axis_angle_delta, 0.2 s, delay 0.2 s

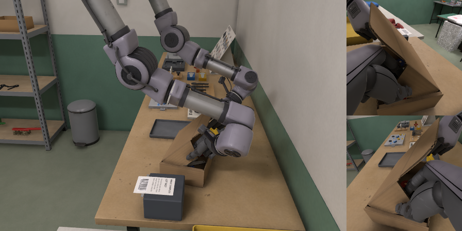R 325 -106 934, -66 1 -75, 0 100 1, 0, tips 16 38 124, 21 51 125, 5 50 125, -12 43 56, -28 40 51. L 327 105 935, -66 0 -75, 1 100 -1, 0, tips 15 -41 124, 21 -55 125, 5 -55 125, -12 -43 56, -28 -40 51. Base. Camera 480 -883 1468, -24 86 -44, 96 27 0

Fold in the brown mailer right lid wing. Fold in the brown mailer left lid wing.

right position: -0.1 0.0 -0.1; rotation: -0.34 -0.75 -0.56 0.1; thumb: 0.2 1.5 -0.5; index: 0.0 -0.7 -0.3; middle: 0.0 -0.7 -0.4; ring: 0.0 -0.1 0.0; little: 0.0 -0.1 0.0
left position: 1.7 0.4 -0.4; rotation: -0.23 -0.57 0.79 5.6; gripper: 0.2; thumb: 0.0 0.2 0.0; index: 0.0 -0.2 0.0; middle: 0.0 -0.2 0.0; ring: 0.0 0.1 0.0; little: 0.0 0.0 0.0
base: 0.0 0.0 0.0
